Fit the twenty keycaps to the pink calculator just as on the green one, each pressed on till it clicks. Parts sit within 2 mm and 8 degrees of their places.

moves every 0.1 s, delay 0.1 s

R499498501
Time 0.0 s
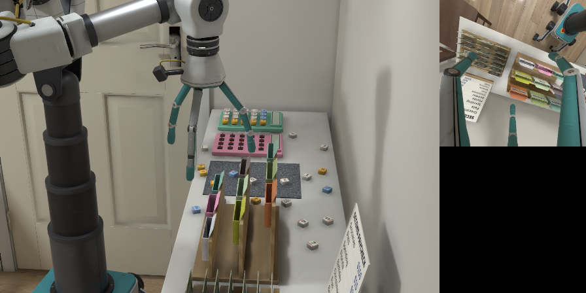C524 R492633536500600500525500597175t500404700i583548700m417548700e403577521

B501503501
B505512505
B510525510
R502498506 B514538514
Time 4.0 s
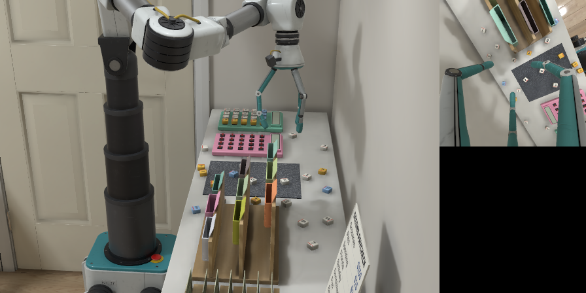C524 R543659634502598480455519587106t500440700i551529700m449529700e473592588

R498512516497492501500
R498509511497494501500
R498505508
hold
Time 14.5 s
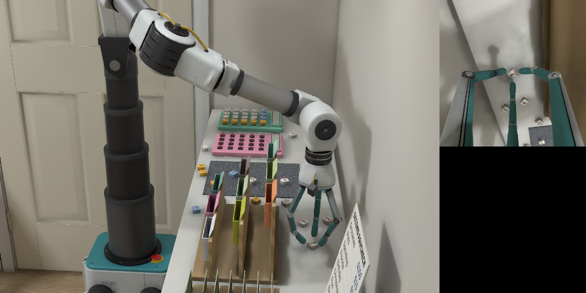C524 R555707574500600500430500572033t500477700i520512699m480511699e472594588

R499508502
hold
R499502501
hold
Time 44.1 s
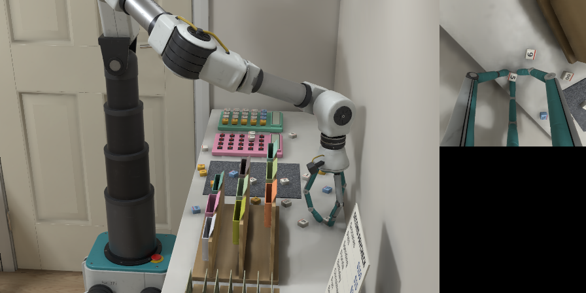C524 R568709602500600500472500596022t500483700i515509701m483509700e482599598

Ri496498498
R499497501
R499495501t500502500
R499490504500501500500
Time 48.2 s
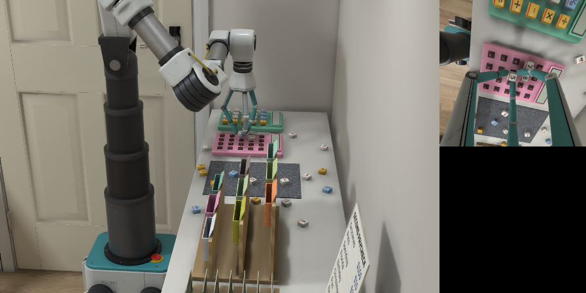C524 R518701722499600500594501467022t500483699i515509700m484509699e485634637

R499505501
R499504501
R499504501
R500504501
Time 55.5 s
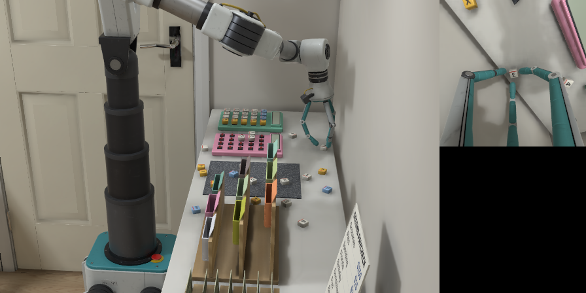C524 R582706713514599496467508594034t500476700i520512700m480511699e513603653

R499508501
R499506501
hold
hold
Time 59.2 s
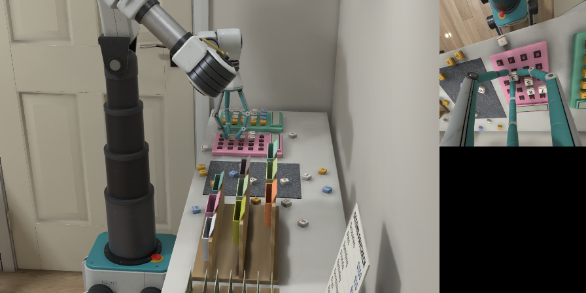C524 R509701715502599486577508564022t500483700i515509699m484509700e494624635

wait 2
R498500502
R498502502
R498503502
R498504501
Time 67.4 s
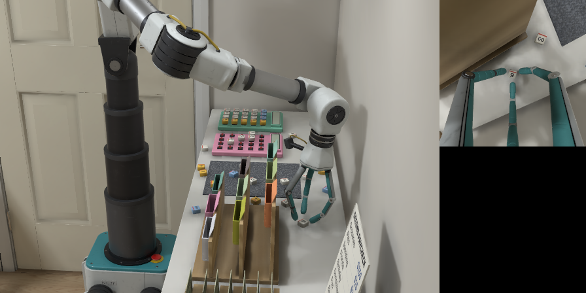C524 R553705600486599504590511542034t500476700i520512699m480512700e477597593

hold
R498500500
R498503500
R498506500
R498508501
R499508501
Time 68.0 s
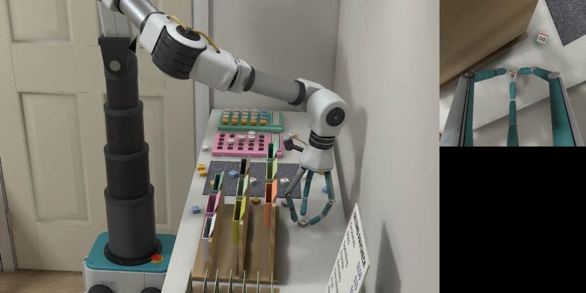C524 R552707599486599504590511542034t500476700i520512699m480512700e477598593

R499508502
hold
R499503501
hold
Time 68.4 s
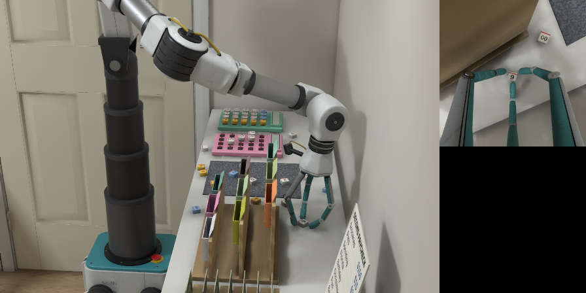C524 R552709599486599504590511542034t500476700i520512699m480511699e478599594

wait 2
Rt500505500i496498500m503498500
hold
Rt500505500i496498500m503498500
Rt500505500i496498500m503498501
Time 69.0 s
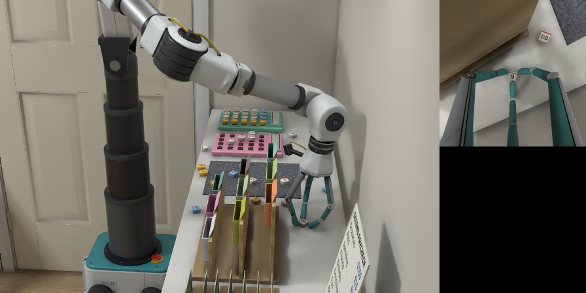C524 R552710599486599504590511542027t500480700i517510699m483510699e478599594

Rt500505500i496498500m503498501
Rt500500499i501500500m503498501
Rt500503499i497497499m503499499
hold
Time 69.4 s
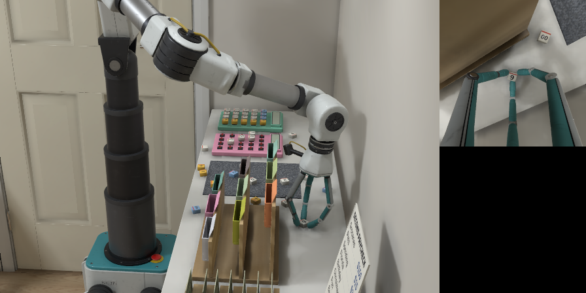C524 R552710599486599504590511542023t500483700i516510700m484509700e478599594

R499498502i495497499
R499495502
R499490504i496498499
R500484508500499501500
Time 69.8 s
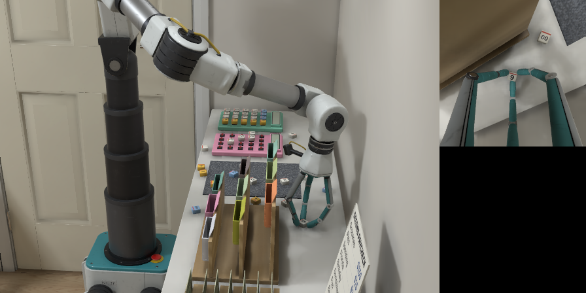C524 R552710600486599504590511542022t500483700i516509700m485509699e478599594

R502480520500496501500
R504479536499493502500
R504481553499489503500
R502483567500484503500e519499514
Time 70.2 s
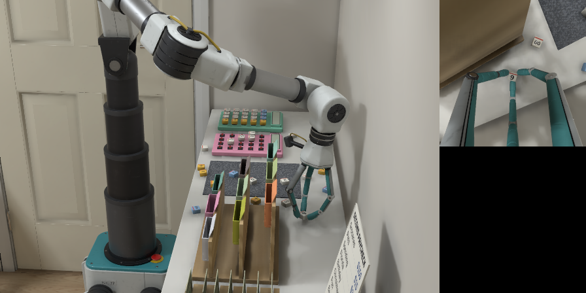C524 R553705604485599503588512545022t500483700i515510700m485509699e478598594

R498484574500481503500
R493484578501479502500
R485486579501479502500
R479488579502480501500
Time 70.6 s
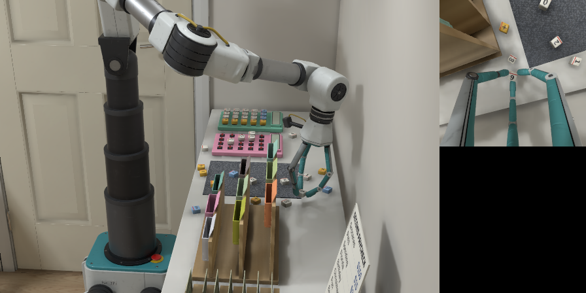C524 R553700625482598500578515560022t500483700i515510700m485509699e483597598

R475489577502482500500e509504510
R471490577502484500500e509505511
R468492576501485499500e510506513
R467493575501487499500
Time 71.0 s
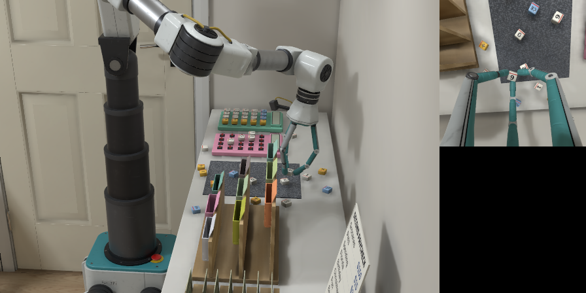C524 R545696652482598497563514577022t500483700i515510700m485509699e488599603

R465495575501488499500
R465497574501488499500
R463499574501489499500
R464500575501489499500
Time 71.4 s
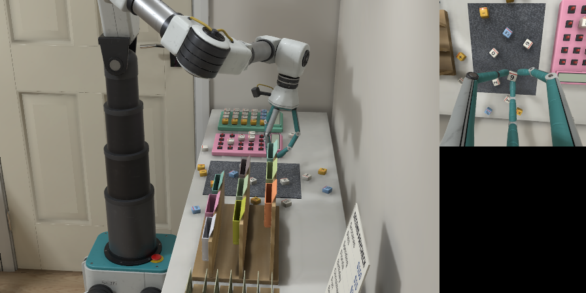C524 R537695672483599496553513584022t500483700i515510700m485509699e491602608

R463501574500490499500e518517536
R464501573500490499500e519516540
R466502568500490499500
R469504561500491499500
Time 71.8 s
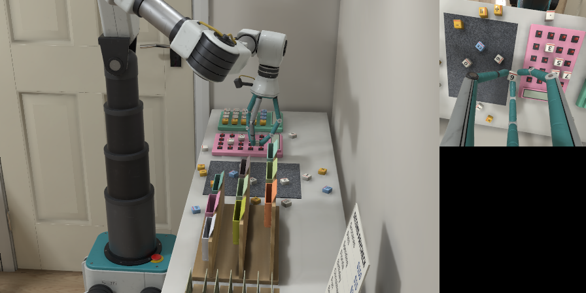C524 R526696695485599494543512589022t500483700i515510700m485509699e497608619

R475506549501493499500
R482509535501495499500
R489510521
R494510511
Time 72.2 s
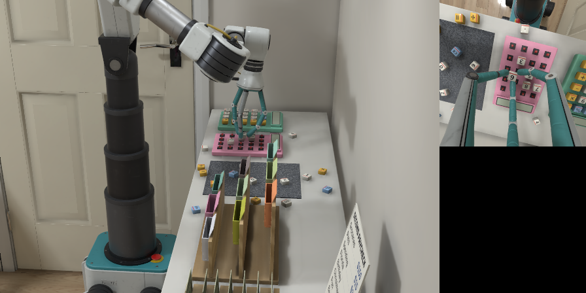C524 R517698713487599493535511593022t500483700i515510700m485509699e500614632

R497508505
R499505502
hold
hold
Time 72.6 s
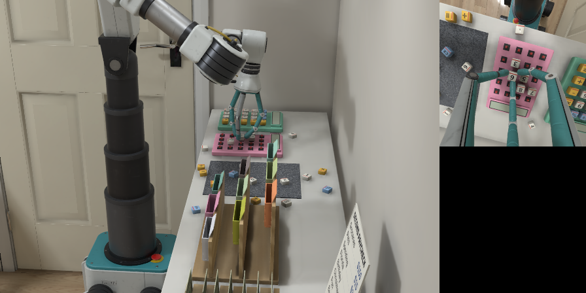C524 R516701715487599493534511593022t500483700i515510700m485509699e500615633

R499500501
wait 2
R499499501
hold
R499500500499499500500
R500501500
R500503500
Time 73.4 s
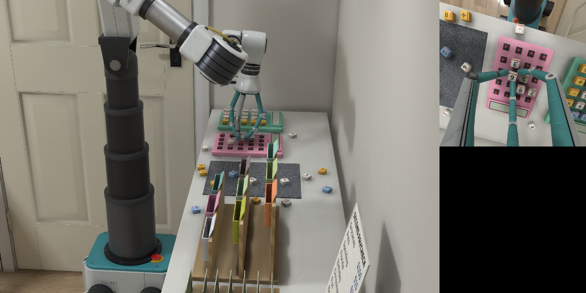C524 R516701714487599493534511593022t500483700i515510700m485509699e500615633

R500504501
R499505501500500499500
R499505501
R499504501
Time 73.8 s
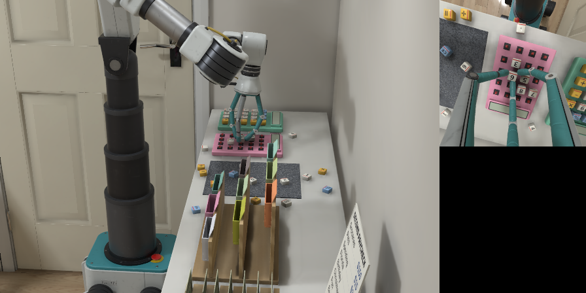C524 R517703714487599493534511593022t500483700i515510700m485509699e500616633

R499504501
R499503501
R499502501
hold
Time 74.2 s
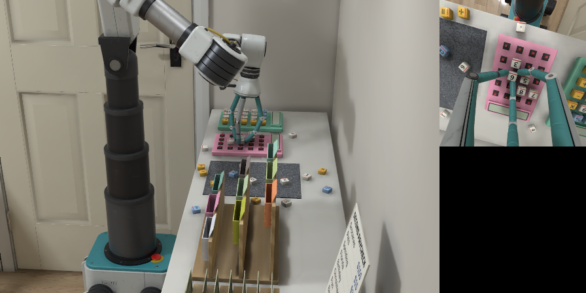C524 R517704714488599493534511593022t500484700i515510700m485509699e499616633

hold
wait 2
R499501501
hold
R499501500
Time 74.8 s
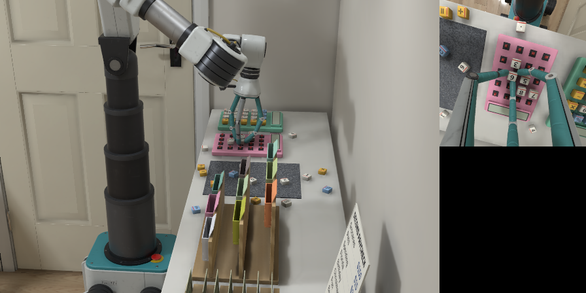C524 R517704714488599493534511593022t500483700i515510700m485509699e499616633

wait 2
Rt500501499i498498499m501499499
Rt500499500i499500500m500499500
Ri501500500m499501500
Rt500498500i502501500m498501500
Rt500498500i502501500m498502500
Rt500498500
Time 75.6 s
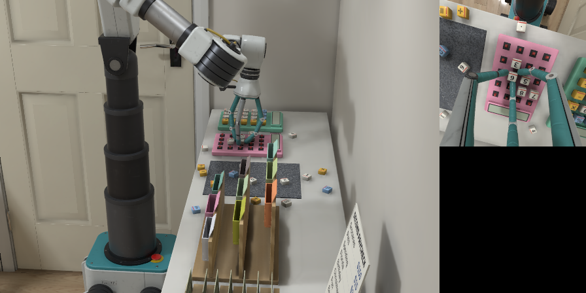C524 R517705714488599493534511593025t500482700i517510700m483510699e499616633

R499497501t500498500m500500501
R499493501
R500489501i500499500m500499500
R501486499501500499500
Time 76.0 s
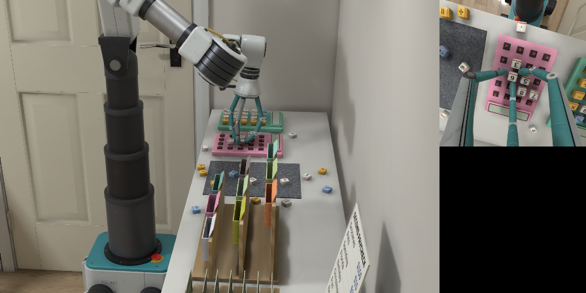C524 R516704714488599493534511593028t500479700i518511700m482510700e499616633

R503487496502500496500
R505491490505500492500
R506496488506500490500
R505500489505500491500
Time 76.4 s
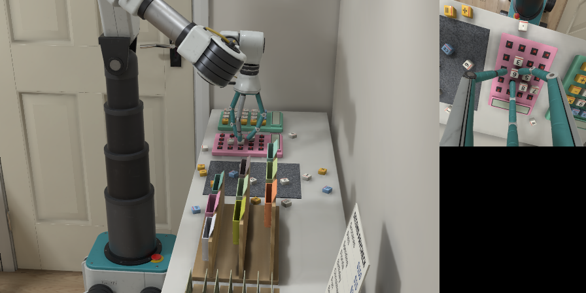C524 R518701712493600496534507594028t500479700i518510700m482510699e499615630

R503505493504500493500
R501512497
R500517500
R499521500
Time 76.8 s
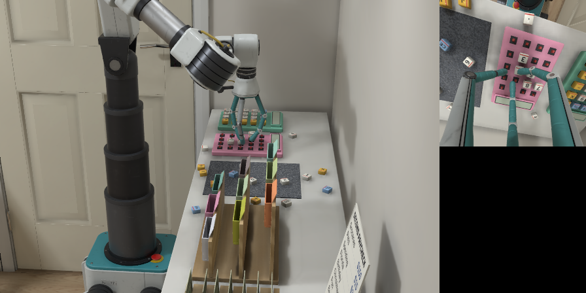C524 R520702711500600501534499594027t500479700i517509698m482510699e495615624

R500521498i501503502
R500519497i502504504
Ri503506507
Ri504508509
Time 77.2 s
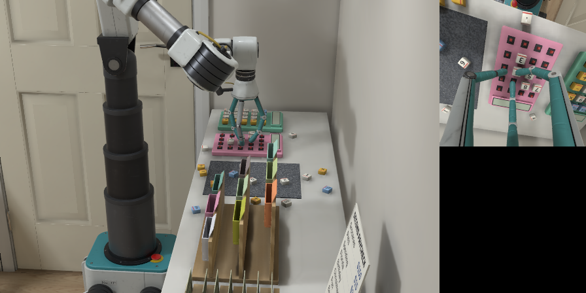C524 R519703712500600502534498594025t500479700i515505693m482510699e494616624

Ri505509510
Ri505511511
Ri506512511
R501512494t500497500i511515511m498502500
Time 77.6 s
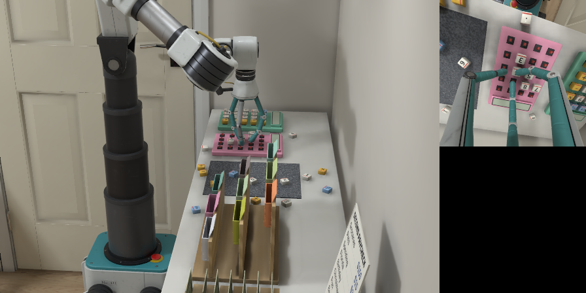C524 R519703712500600503534498594025t500479700i515505695m482510699e494616624

R501504494i511516510e502497500
R501495492t500498500i511516510
R500485488i510515508
R498482478498502499500i509513505
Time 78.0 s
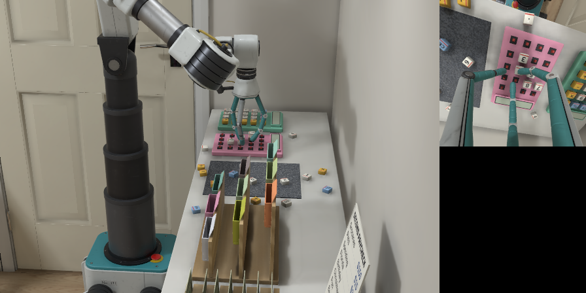C524 R520701710500600502534499594033t500477700i519512701m480512699e494615623

R496483465498503499500
R495489451499504499500i498495497
R495498442499504500500i495490495
R496506442500504500500i495491495
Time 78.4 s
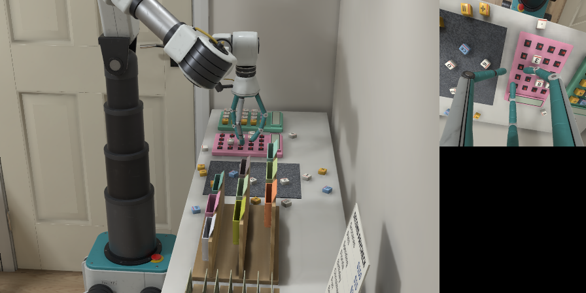C524 R519697698500600500537500593038t500477700i524518703m480512699e491611615

R496511449500504500500
R497514463
R497516477
R499514488499501500500
